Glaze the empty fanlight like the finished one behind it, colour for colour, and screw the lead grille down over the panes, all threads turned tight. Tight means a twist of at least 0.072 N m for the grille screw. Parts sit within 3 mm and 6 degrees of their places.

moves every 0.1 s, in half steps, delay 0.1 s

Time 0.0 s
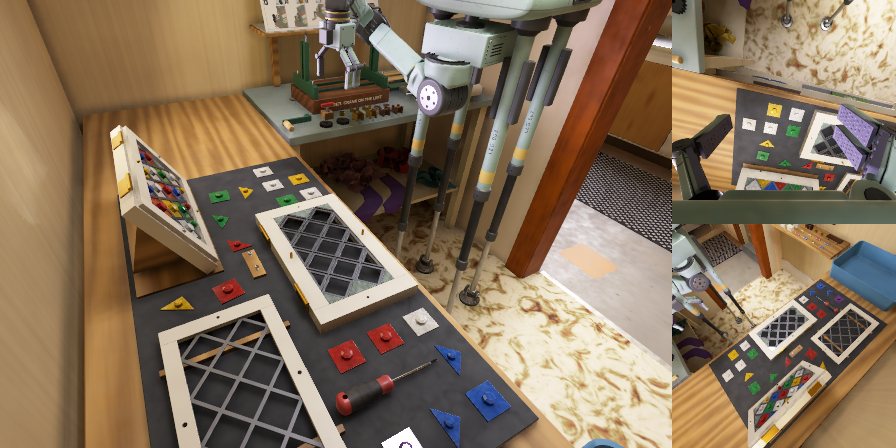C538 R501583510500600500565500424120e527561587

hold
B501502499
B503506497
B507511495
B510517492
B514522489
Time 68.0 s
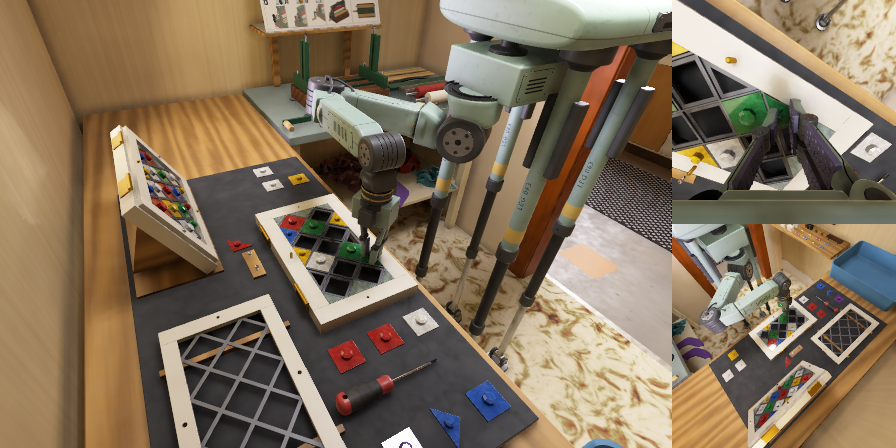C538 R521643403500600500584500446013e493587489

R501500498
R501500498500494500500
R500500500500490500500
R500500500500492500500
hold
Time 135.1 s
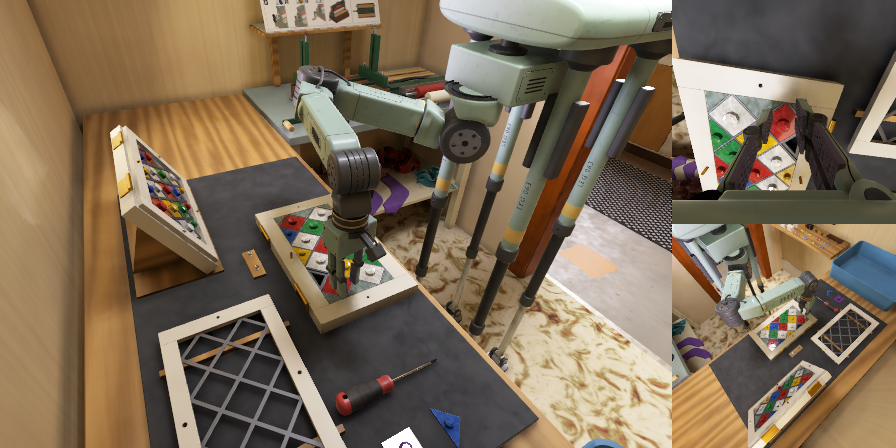C538 R508637373500600501419500441029e488575464

R556498415
R556498415
R556500415
R555500416
R556500415
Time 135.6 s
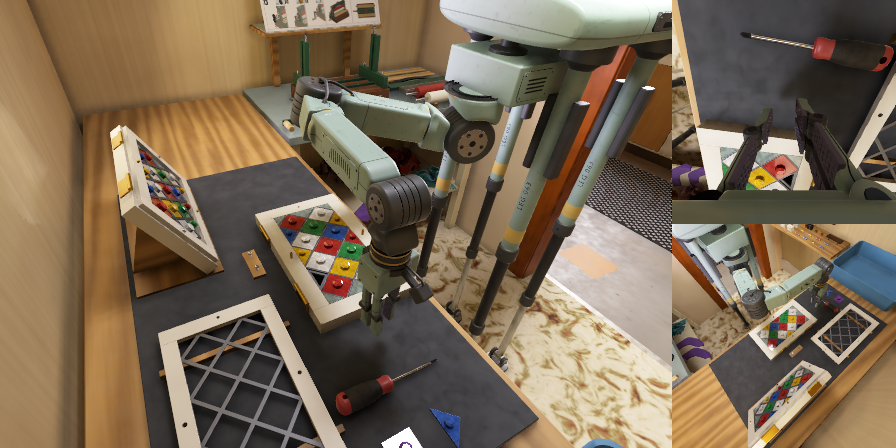C538 R523636350500600501419501441029e490573437

R555502416
R557502413
R555506416
R555510416
R550516423
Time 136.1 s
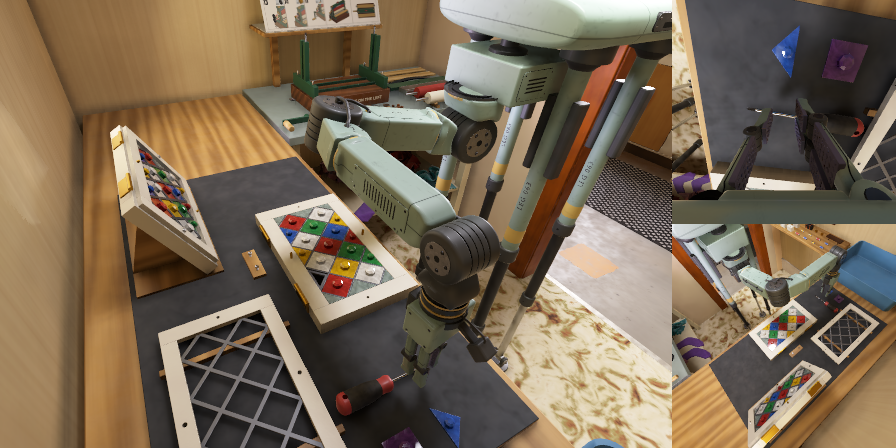C538 R538637328500600501419501441029e499574411

R542524434
R526530457
R513530478
R503524492
R500514500
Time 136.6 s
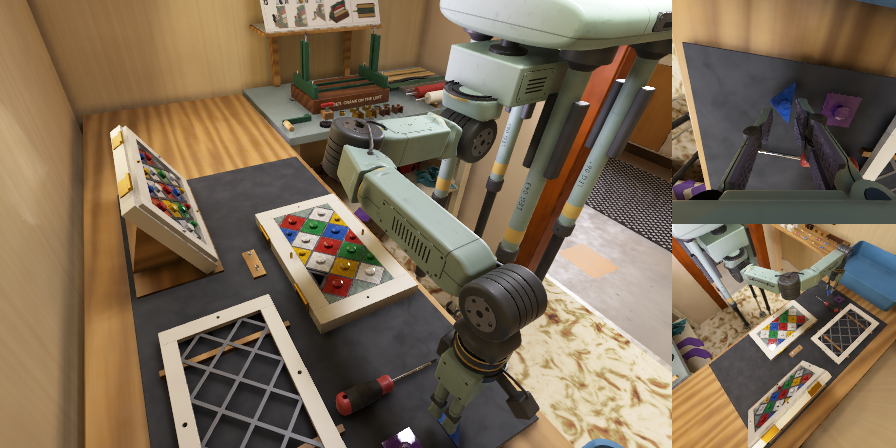C538 R546644315500600501419500441029e507578396

R500508500
hold
hold
hold
R502508497
R505518493
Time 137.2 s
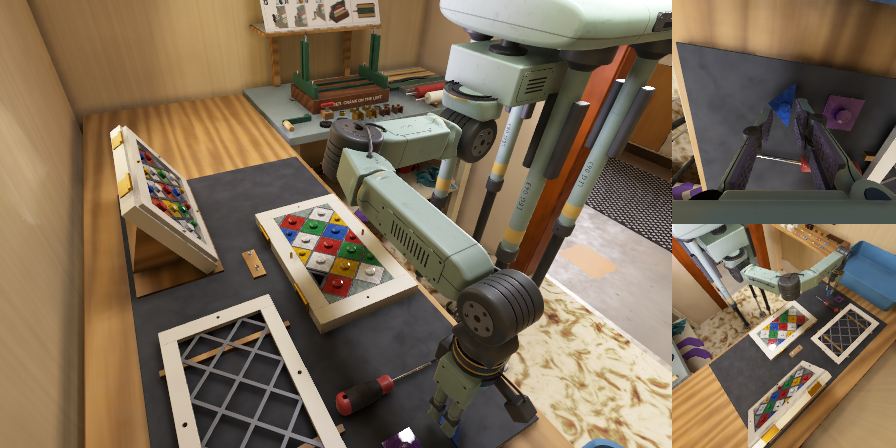C538 R546645315500600500419500441029e507579396

R505522493
R502516497
R500510500497500500500
hold
R499502502500500500500
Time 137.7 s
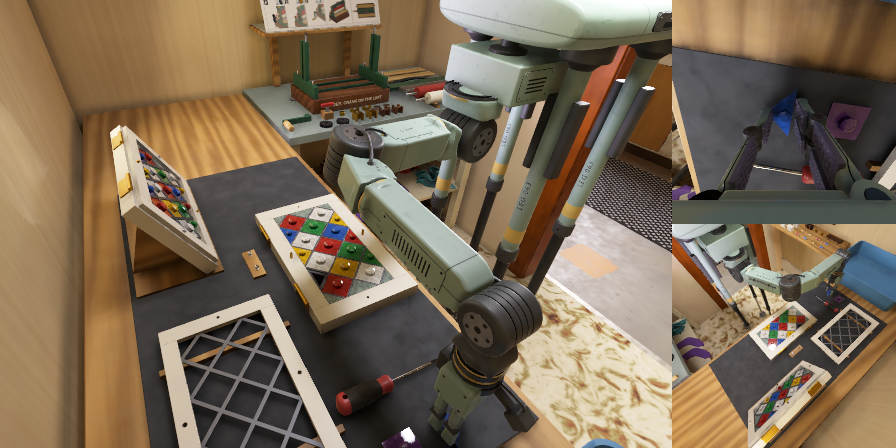C538 R546650314500600499419499441029e508581395

hold
R502500501500500500471
hold
hold
hold
hold
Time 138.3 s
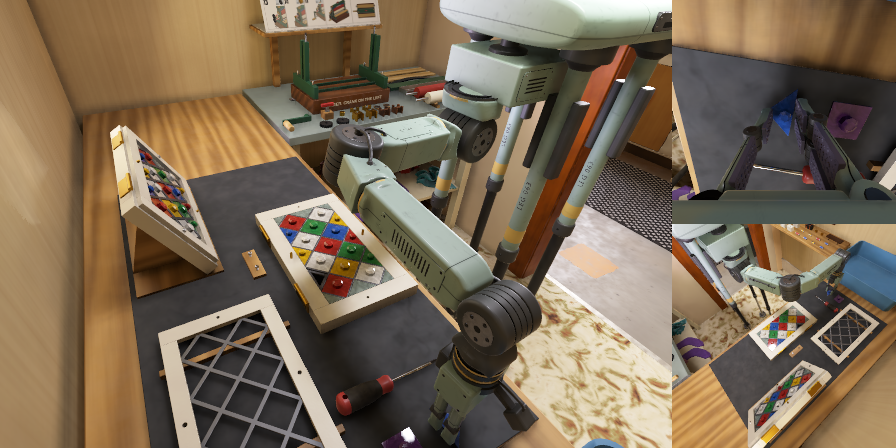C538 R546650314500600499419499441029e507581396

hold
hold
hold
hold
hold
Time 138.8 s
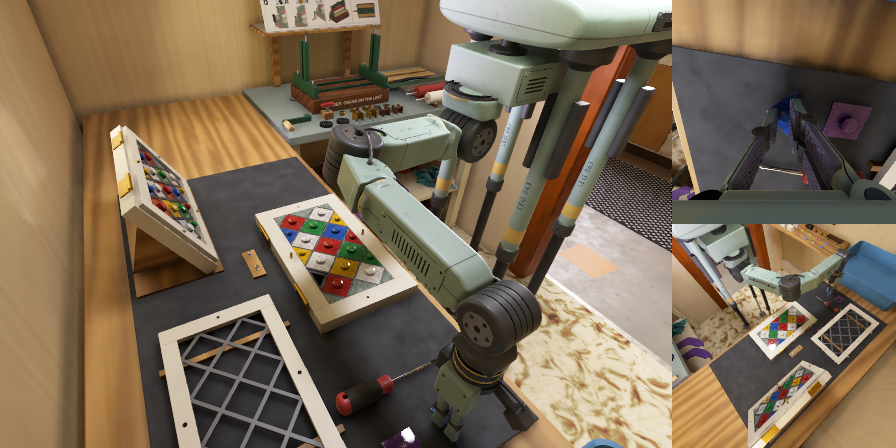C538 R546650314500600499419499441014e507581396

hold
hold
R500494500
R500482500
R495468507
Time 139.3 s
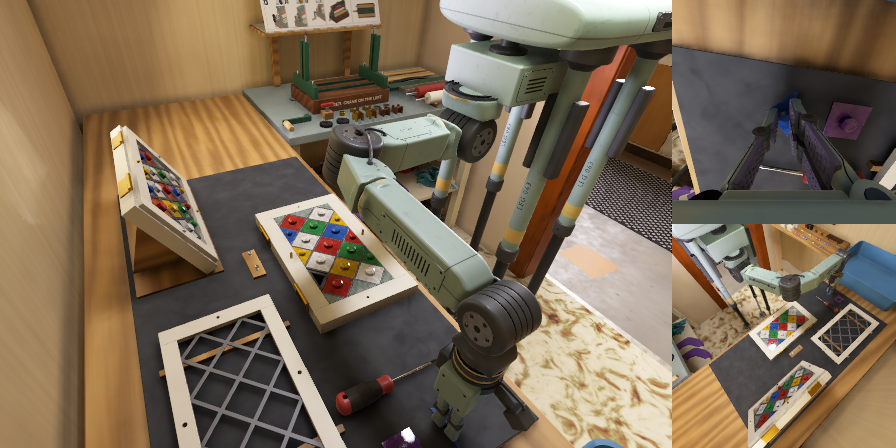C538 R546649314500600499419499441013e507581396

R484454518
R470450538
R454456561
R444468575
R440482580e454494585
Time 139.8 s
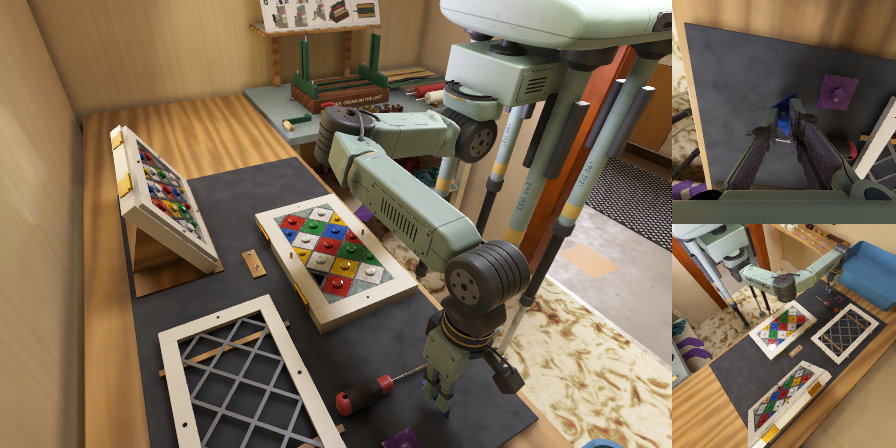C538 R540639322499600499419499441013e502575405

R437492585
R437498585
R437498585
R437500585503498500500
R437502585
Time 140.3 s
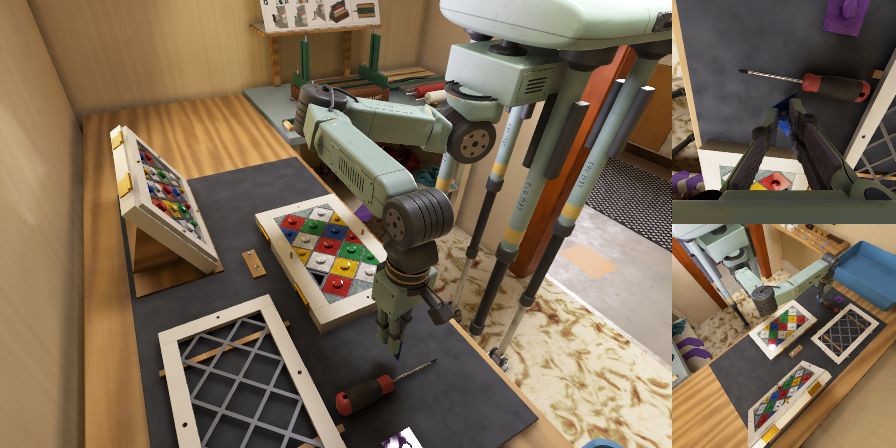C538 R524636345500600499419499441013e491573429

R438502583
R435500584
R438500583
R439502582
R438504583
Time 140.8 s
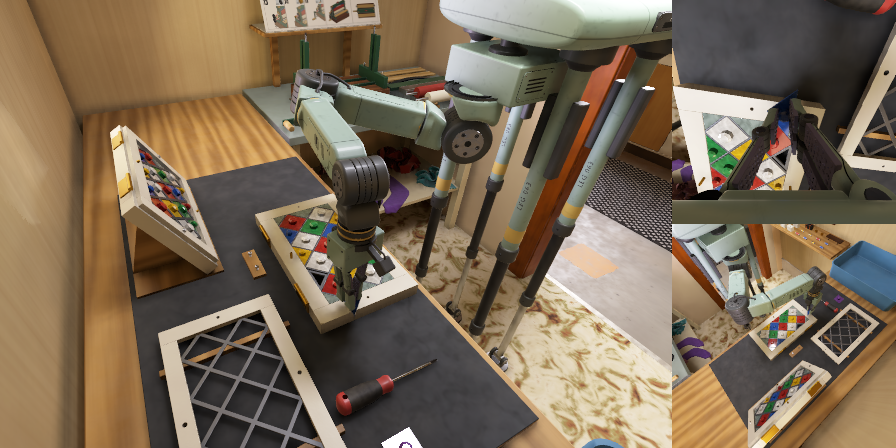C538 R507636367500600499420500441013e488574456

R443506577
R450510567
R465514546
R479518527
R489518512
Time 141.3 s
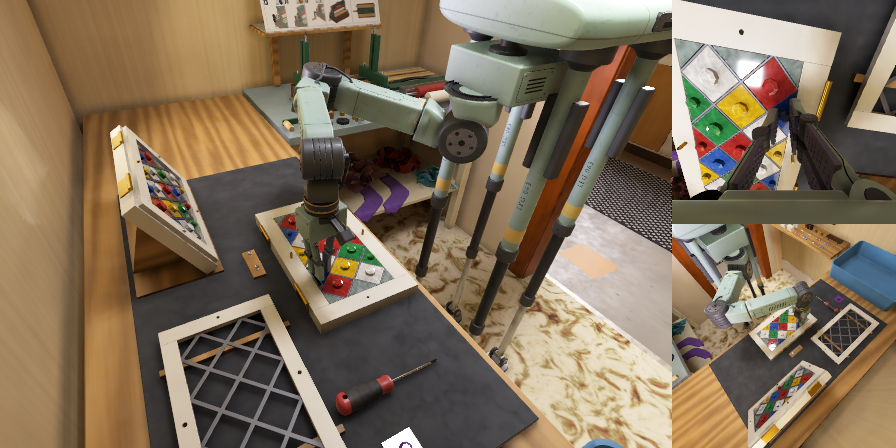C538 R493638386500600500420500441013e491576477

R497512505
R499506502
R500502500
hold
hold
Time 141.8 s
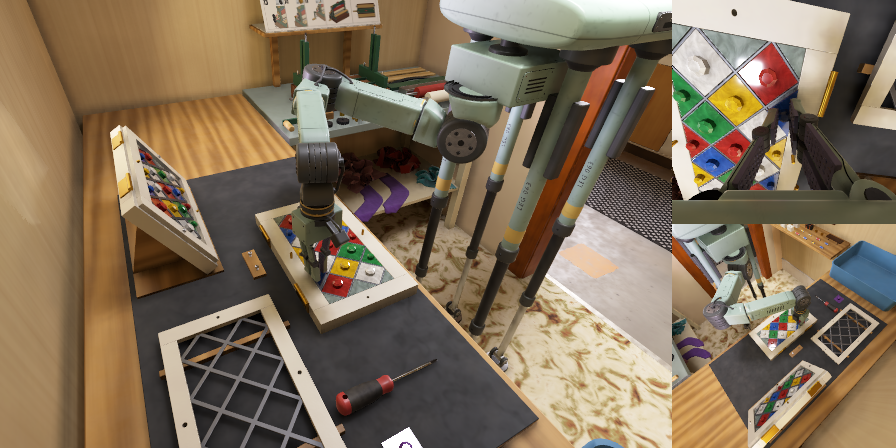C538 R492641388500600500420500441013e491578478

R501502498
R502506497
R501510498
R500510500
R500508500
hold
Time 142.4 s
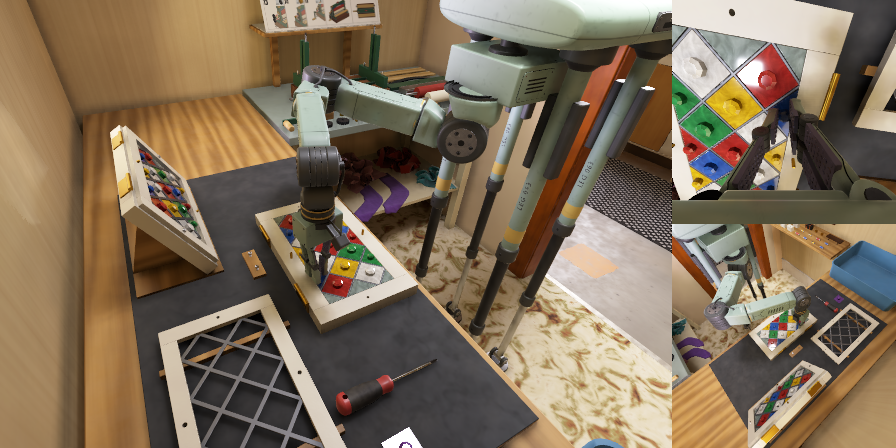C538 R492643387500600500420500441013e491578478

R500502500
hold
hold
R500500500500500500510
hold
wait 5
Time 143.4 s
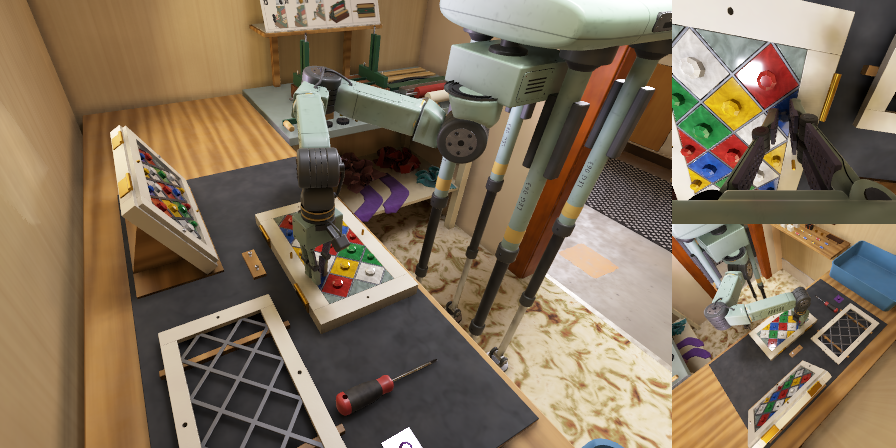C538 R492643387500600500420500441014e491579478

hold
R500494500
R500482500498498499500
R495474487498494499540
R486472465500486500540
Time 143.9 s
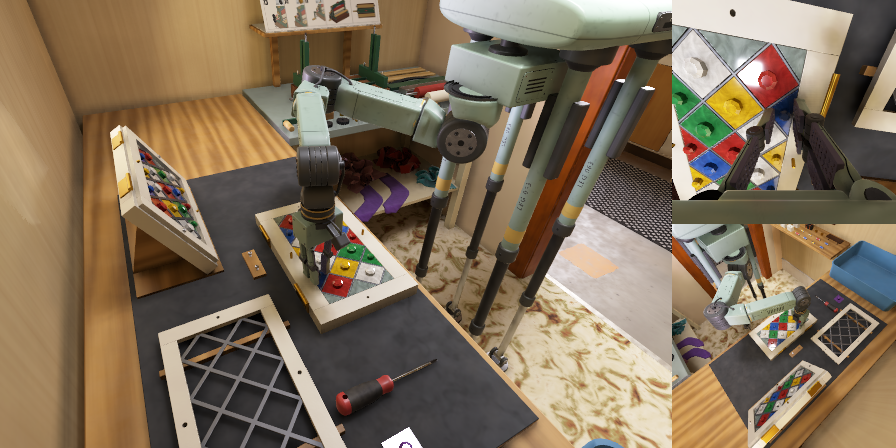C538 R492642387500600500420500440024e491578478

R476478441500480500540
R467488422500478500540
R460494408500476500533
R459498402500476500500
R460500405499478502500
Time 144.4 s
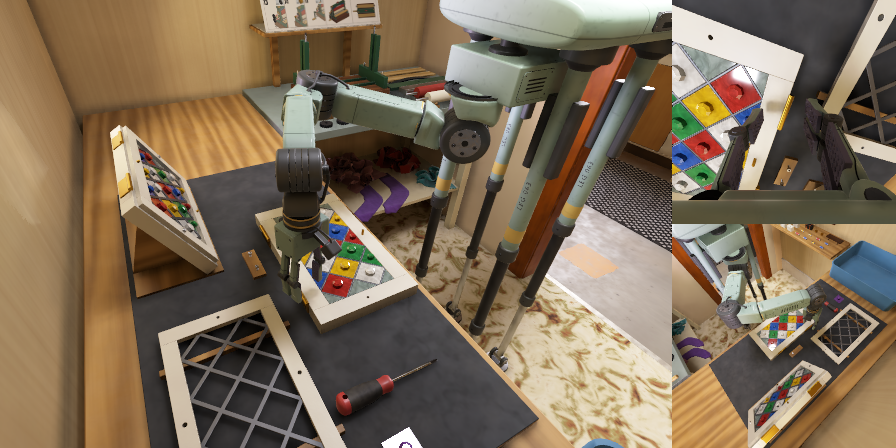C538 R485637371501600500432500427057e488577461

R460500405499478502500
R459500402499478502500
R459502402499476502500
R460504405498476503500
R460508405498478503500
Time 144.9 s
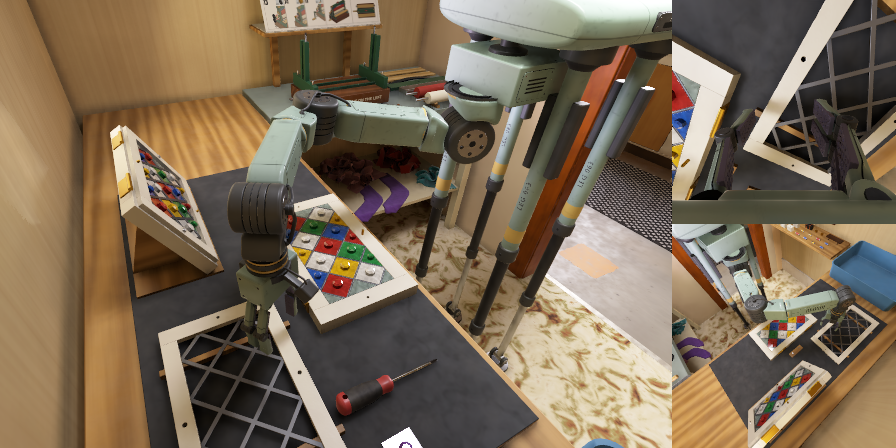C538 R474636345502600500448501414072e489580434

R462516412499478502500
R469522426499478502500
R477526449498480503500
R487528473498486503500
R494524491498492503500
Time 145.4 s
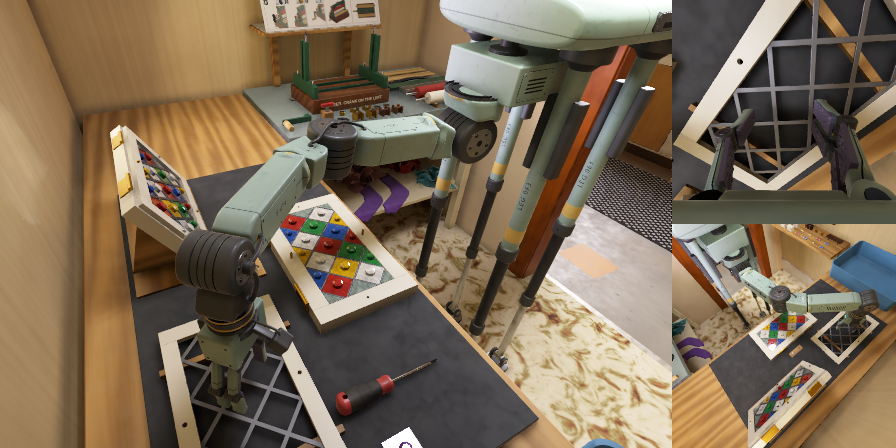C538 R466641324502600500467501406072e498584408

R497514498
R498508499
hold
hold
hold
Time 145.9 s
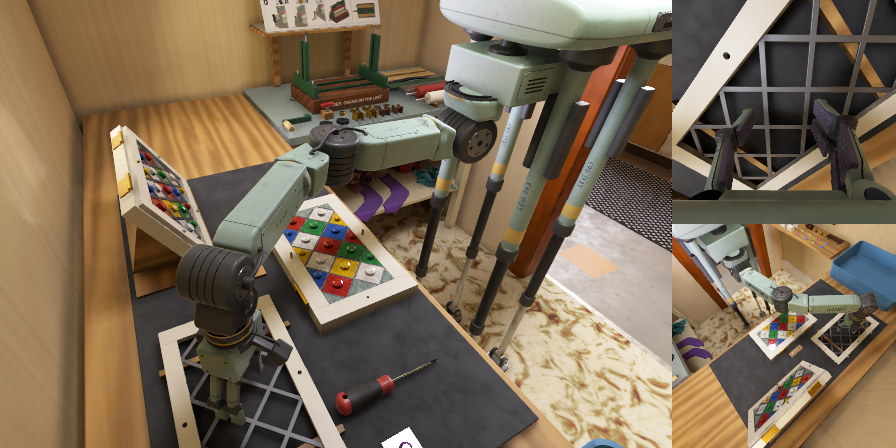C538 R465644323500600499470499405072e498586407

R501510498503500500500
R503520495
R503522495
R500514497
R498508499
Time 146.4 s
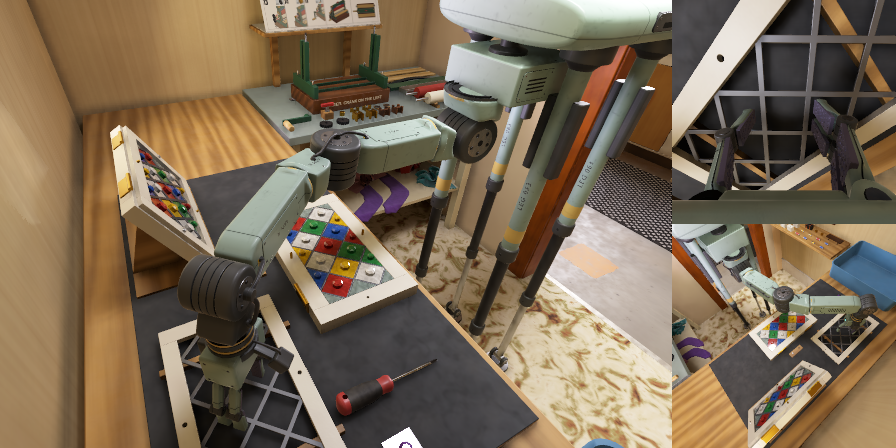C538 R465648322500600500470501405072e499588406

R500504500
hold
hold
hold
R500500500500500500460
R500500500500500500460
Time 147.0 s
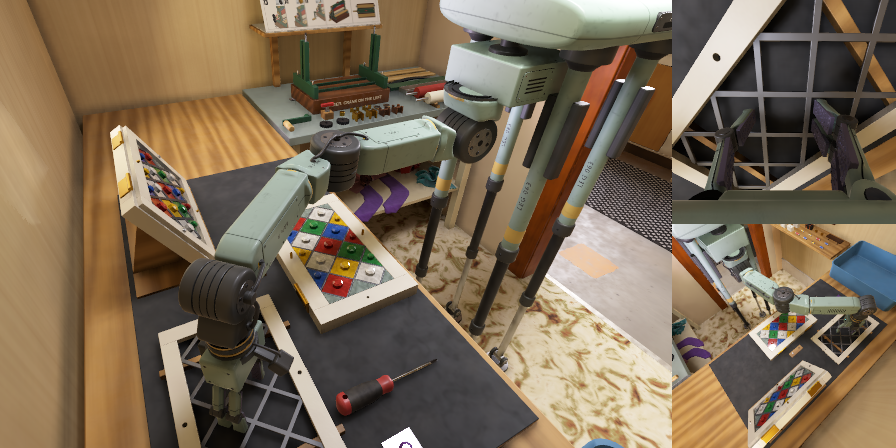C538 R465649322500600500470500405072e499588406

R500500500500500500460
R500500500500500500460
R500502500500500500490
R500502500500500500490
R500502500500500500490
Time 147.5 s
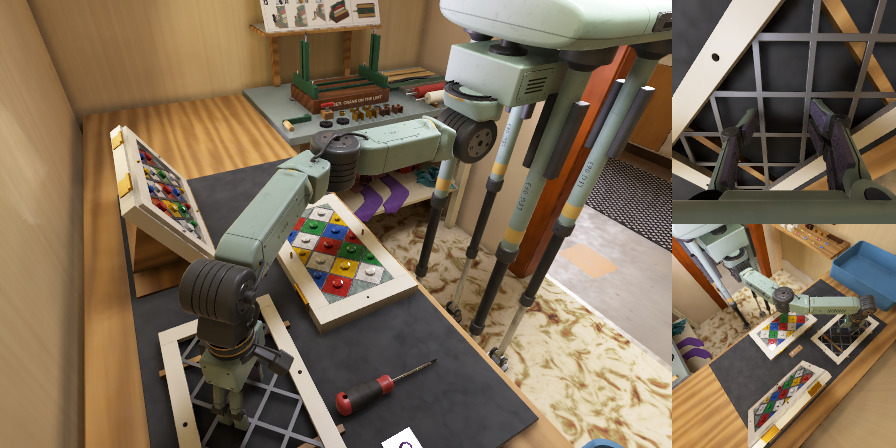C538 R465649322500600500470500405063e499588406

hold
R500496500
R500484500
R504464505
R507442510
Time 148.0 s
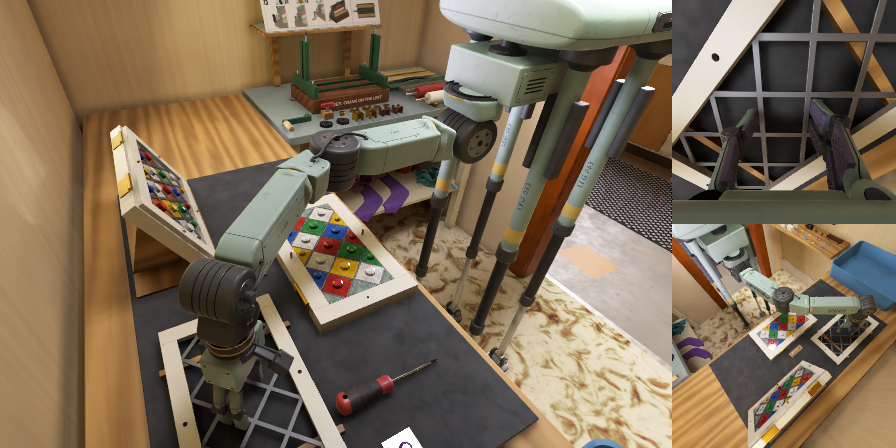C538 R465648322500600500470501405063e499588406

R516434526
R527444544
R536462560
R540480568
R539492570
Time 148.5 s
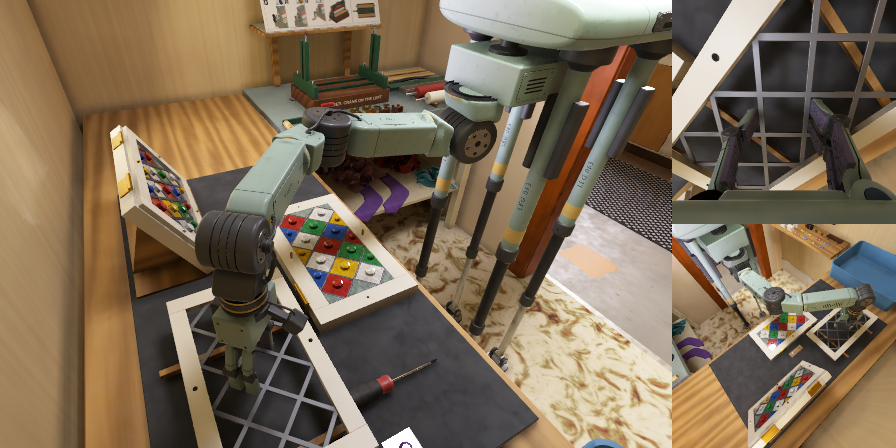C538 R471635331499600500470500405063e494580419

R539496572
R538496571
R537496573
R534496576
R531496574e493500571
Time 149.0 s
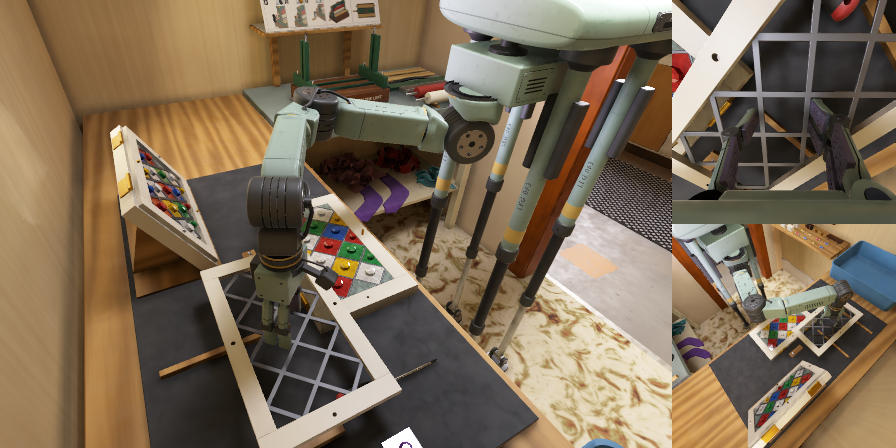C538 R481634350500600500470500405063e488578440

R530496575e496504571
R529498577
R526496577
R524496576
R523498578
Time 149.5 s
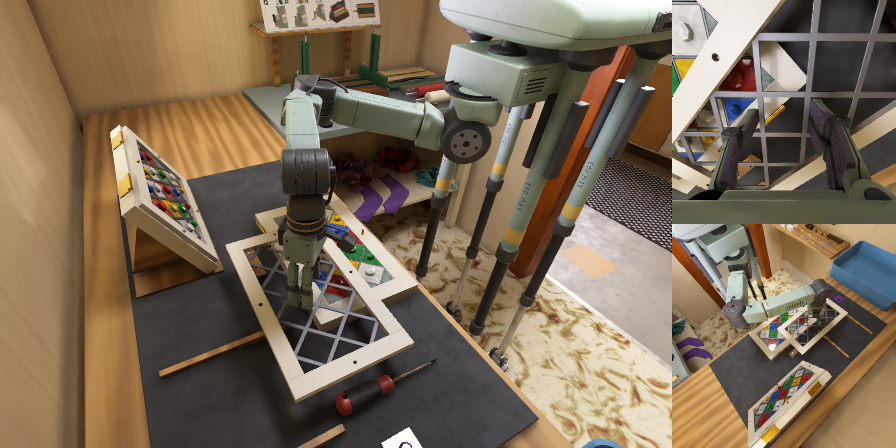C538 R489634370500600500470500405063e488578461

R523498578
R520496578
R517496579
R516498580
R514500581
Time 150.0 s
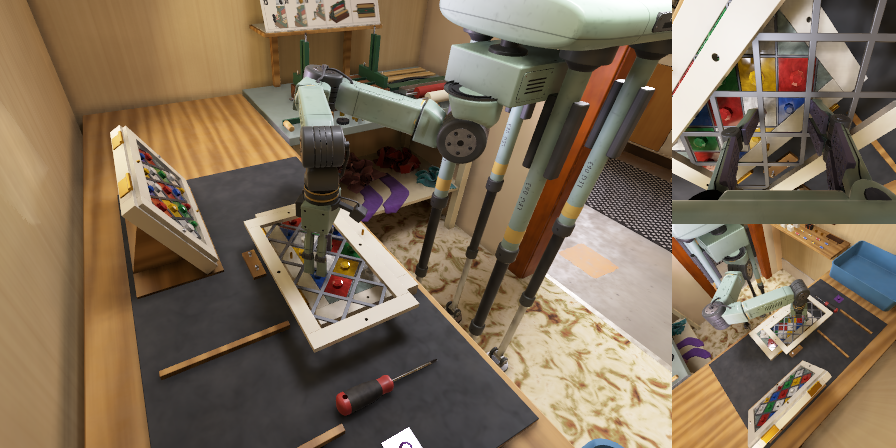C538 R494634391500600500470500405063e492578481

R511504577
R509506573
R507510559
R505514538
R503514517
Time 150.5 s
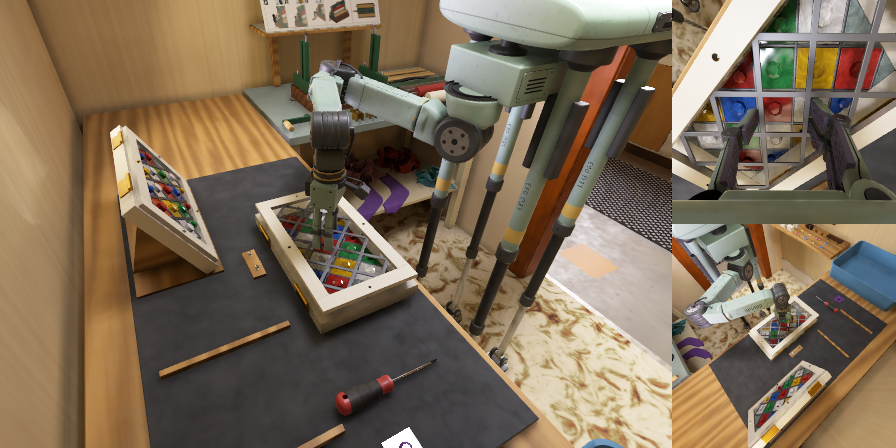C538 R497636411500600500470500405063e501581501

R499508504
R499502502
hold
R500498500
hold
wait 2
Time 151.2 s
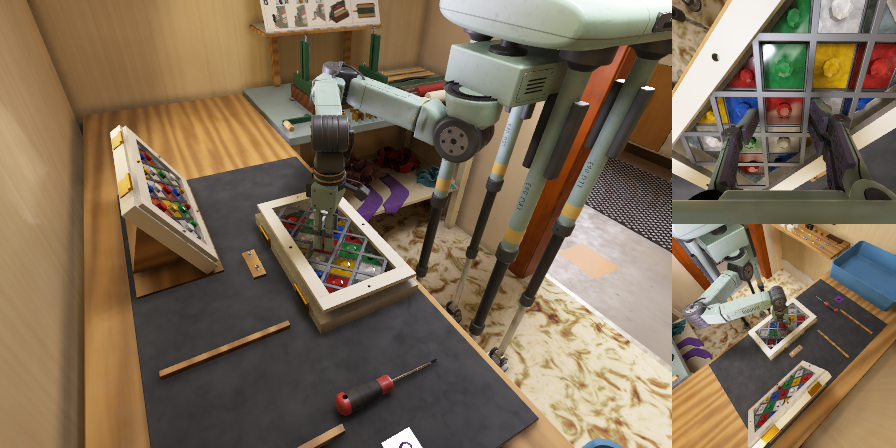C538 R497639413500600500470500405063e502582503

hold
R500498500
R500502500
R500506500
R502508501
R500508500
R500508500
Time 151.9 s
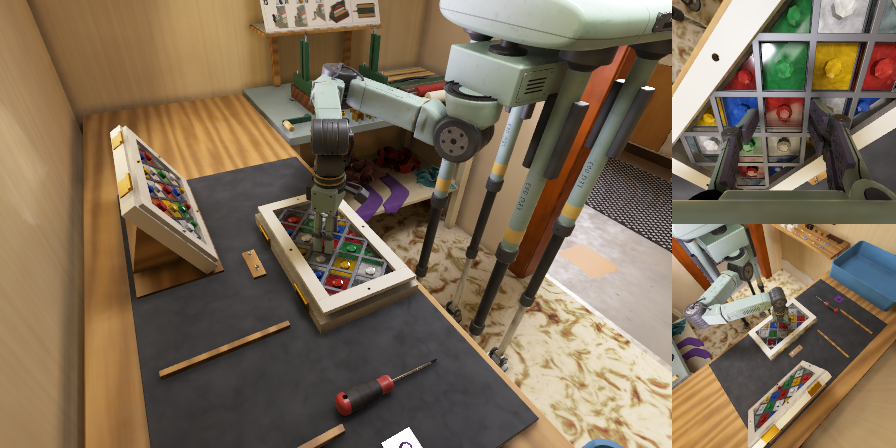C538 R497641413500600500470500405063e502583503

R500508500
R502508501
R500506500
R500506500
R500504500
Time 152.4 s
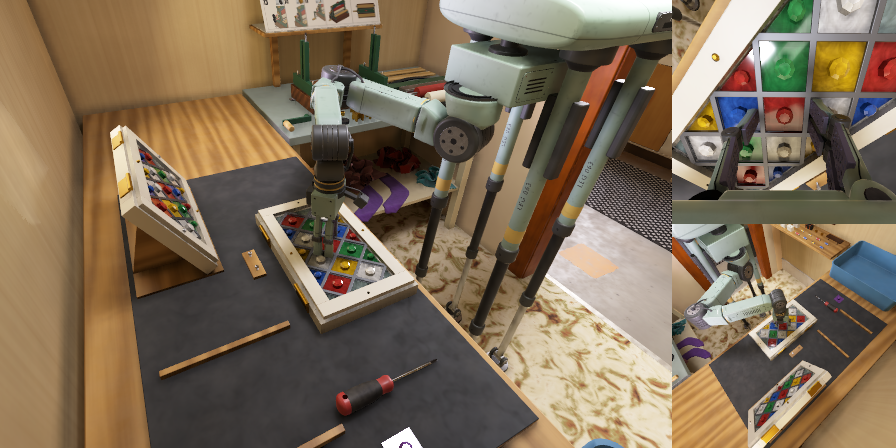C538 R497644413500600500470500405063e501585503

R500502500
hold
hold
R500498500500500500500
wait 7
R500500500500500500510
R500500500500500500503
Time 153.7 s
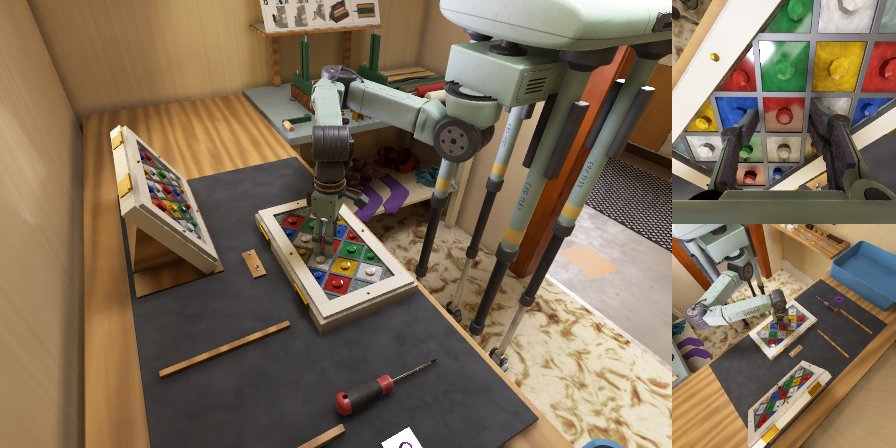C538 R497644413500600500470500405063e502585503

hold
R502494501
R500484500501500498460
R484474498501500498460
R462468498498500499460
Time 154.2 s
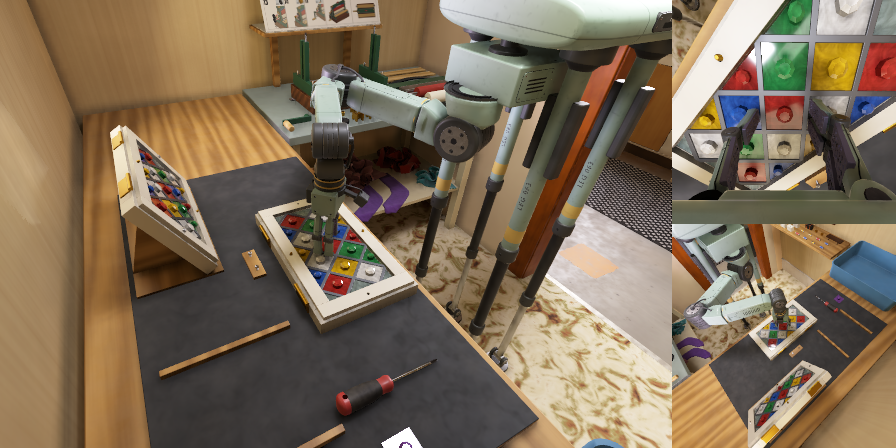C538 R497642413500600500470500405060e502584503

R436478496500500500462
R413492494
R397500493
R391502494
R391502494
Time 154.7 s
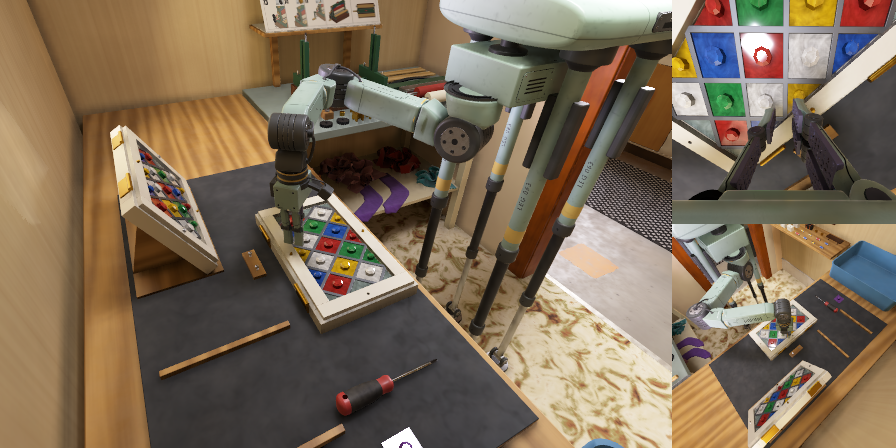C538 R473638411501600500470501405018e498583498

R394504493
R406510494
R425518495
R451524497
R477528498
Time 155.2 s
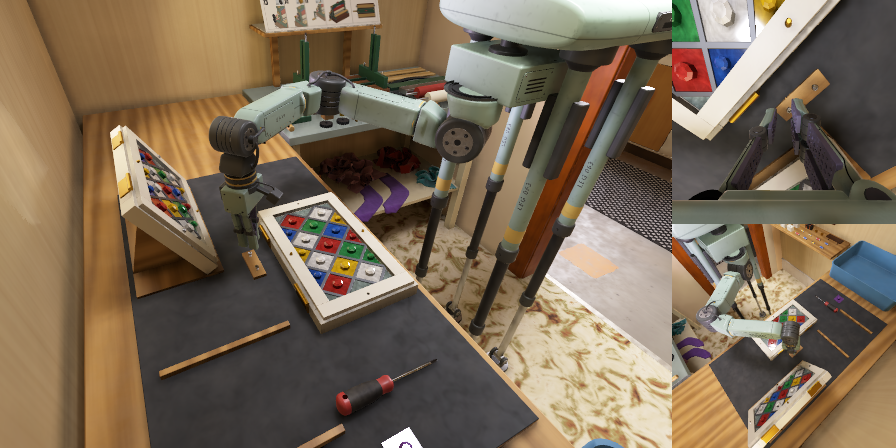C538 R451641410501600500470501405018e494585489

R492524501
R497512500
R500504500
hold
hold
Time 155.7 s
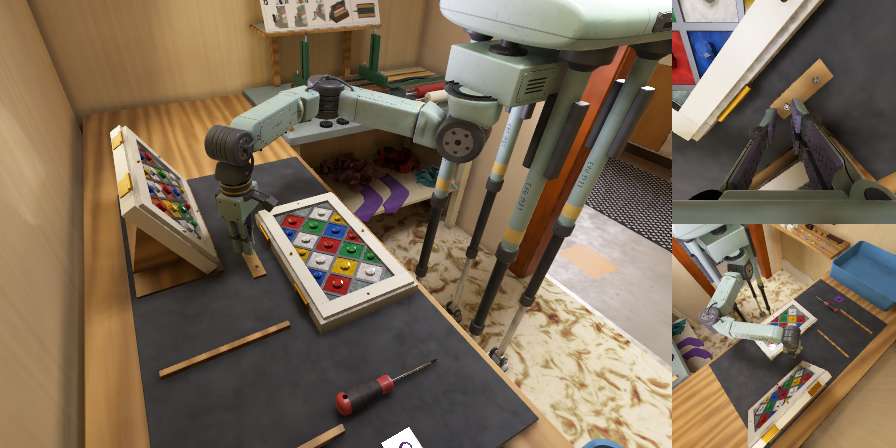C538 R450645410501600500470501405018e494587489

R501506496
R500510493
R502512494499502502500
R501512498
R500510500500500500500
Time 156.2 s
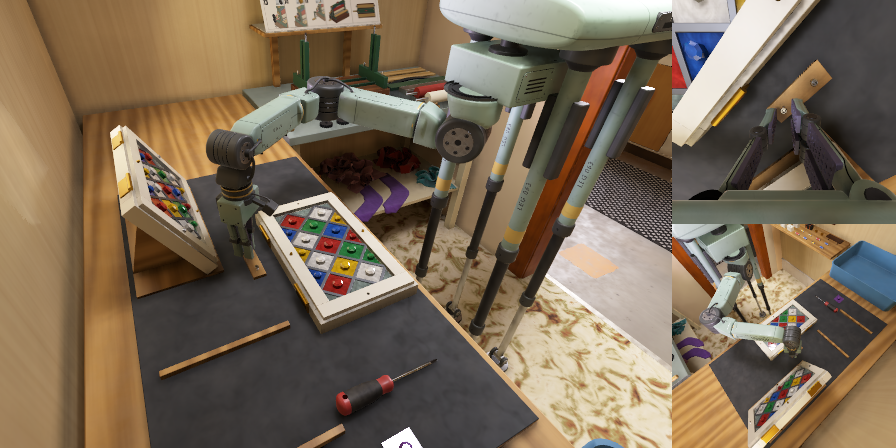C538 R450647409500600500469500405018e493587488

hold
hold
R500500500
R500500500500500500482
hold
hold
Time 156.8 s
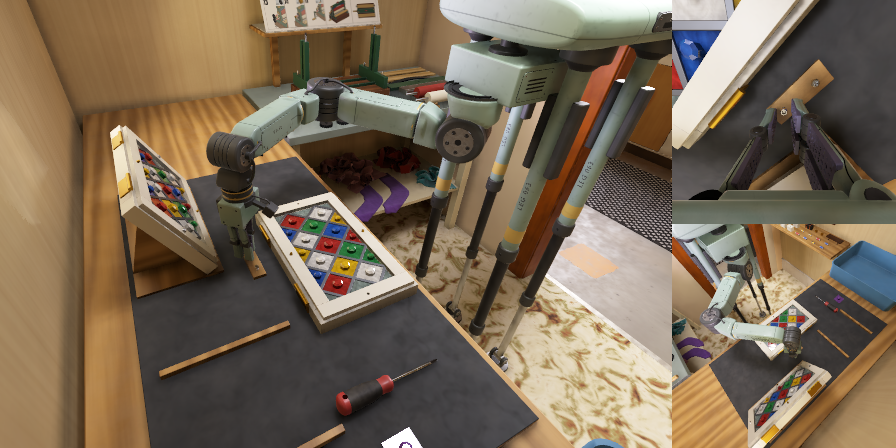C538 R450648409500600500470500405017e493588488

hold
hold
hold
hold
hold
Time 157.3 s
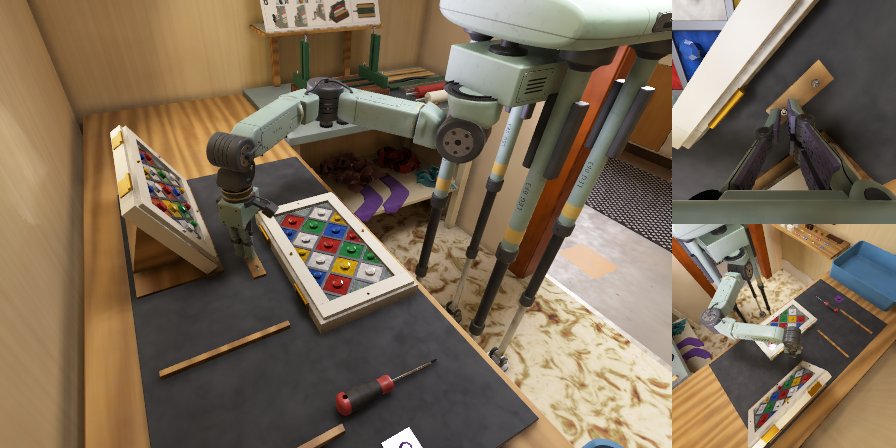C538 R450648409500600500470500405008e493588488

hold
hold
R500496500
R500492500
R500486500500498500500
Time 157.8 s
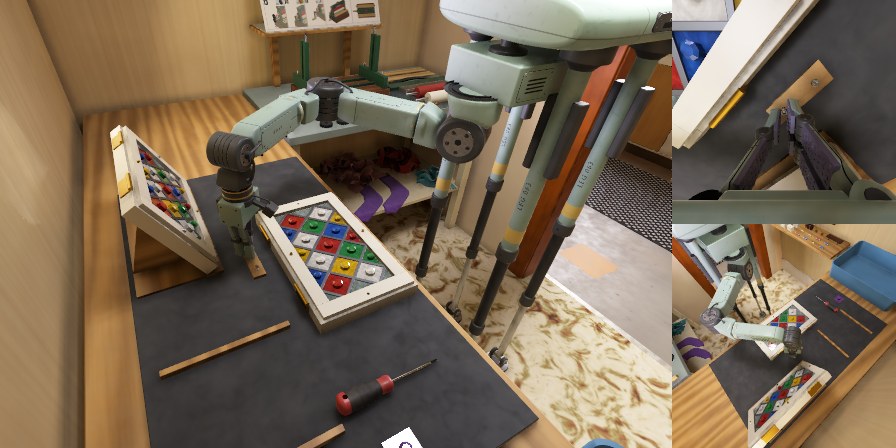C538 R450647409500600500470500405007e493588488

R500482500
R499476502
R500472503500498500500
R506460509500490500500
R512452518500480500500
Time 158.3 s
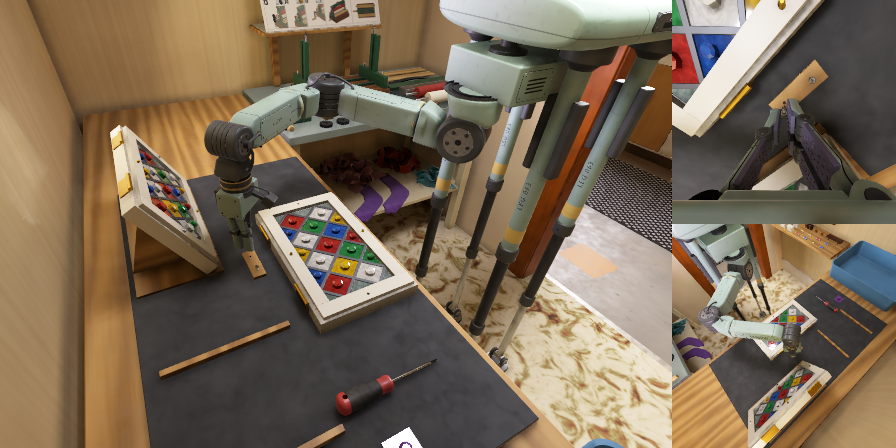C538 R450641410500600500472500404007e494585489

R518454530500472500500
R524462539498466499500
R526474546498462499500
R530482548501462498500
R531488549501462498500
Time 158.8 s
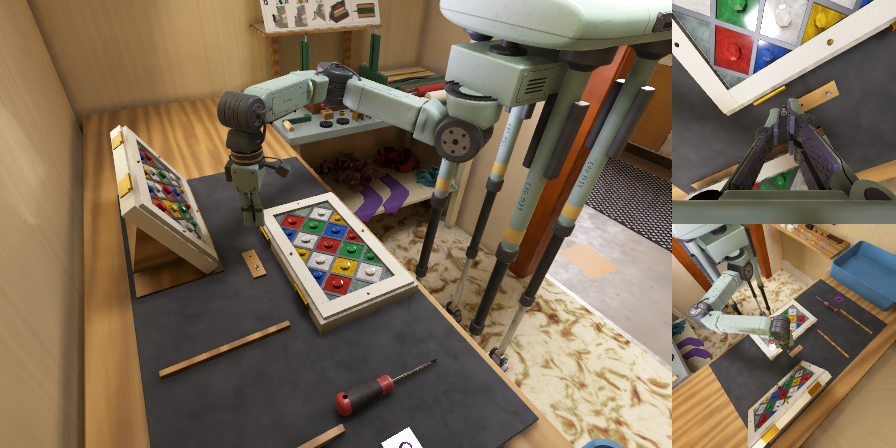C538 R456631419500600499501499400007e498581497

R530492551500464500500
R532496552500464500500
R532498552501462498500
R532500552501462498500
R530502551500464500500
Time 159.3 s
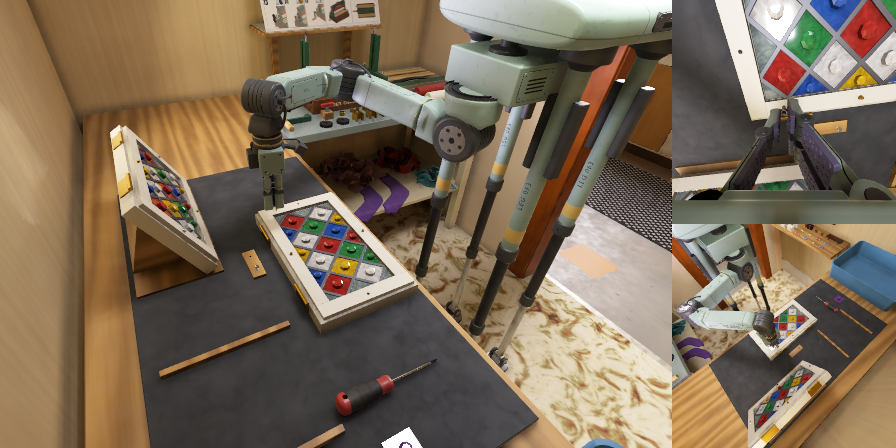C538 R466629434500600499539499408007e509583512

R532502552500462500500
R532504552501462498500
R532508552501464498500
R528510550500466500500
R520514537500474500500
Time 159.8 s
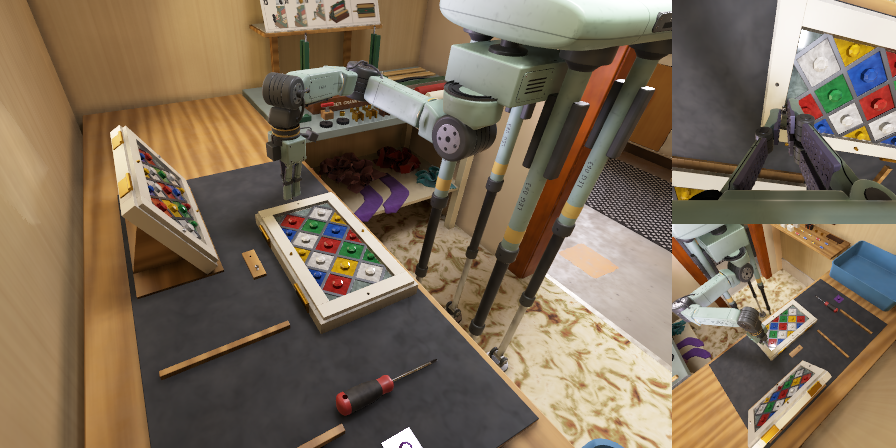C538 R473631447500600499565500424007e518586522

R514516522501484498500
R507514510501492498500
R502508504
R500504500
hold
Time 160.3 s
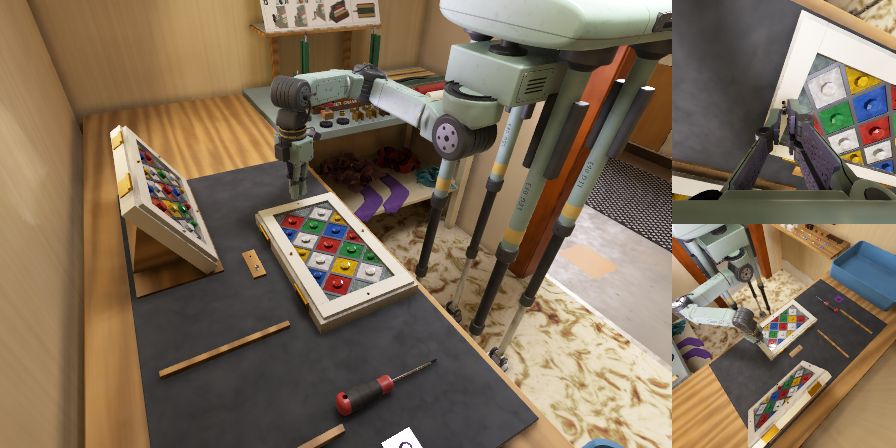C538 R476634451500600500573499432007e523589526

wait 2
R500502500
R500508500
R501512498
R500512497502500501500
R498510499
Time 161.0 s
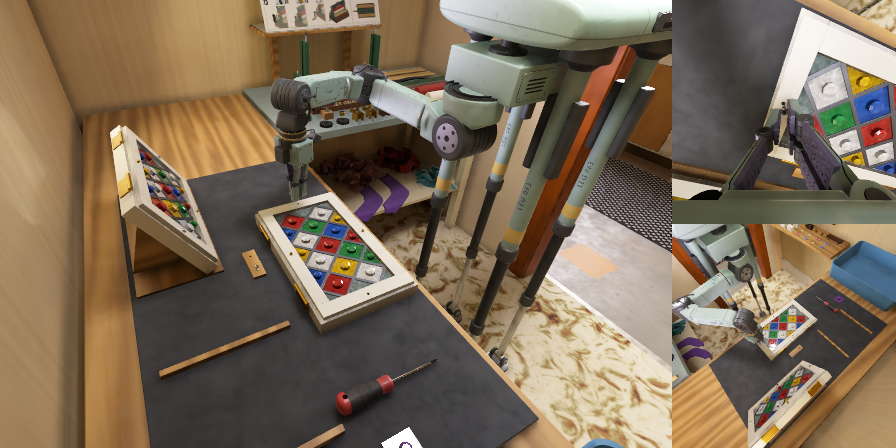C538 R476635451501600500573499431007e523590526

R500508500
R500508500
R500506500
R500508500
R500510500
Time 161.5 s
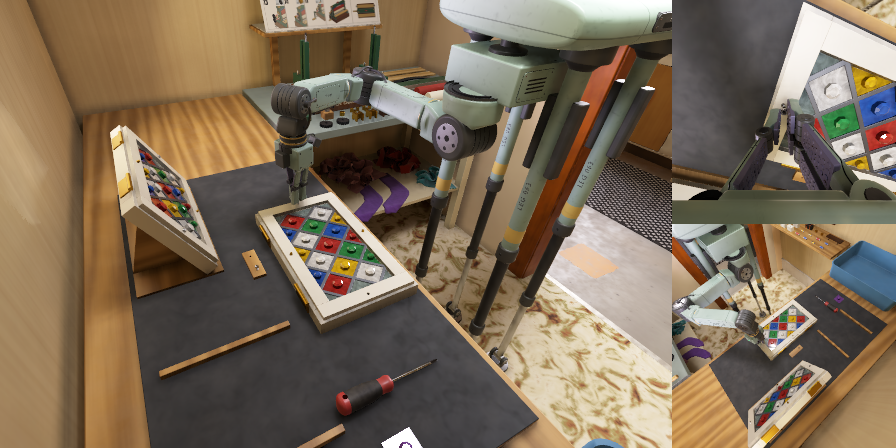C538 R476637451500600500573500431007e523591526

R500512500
R500512500
R500510500
R500508500
R500506500
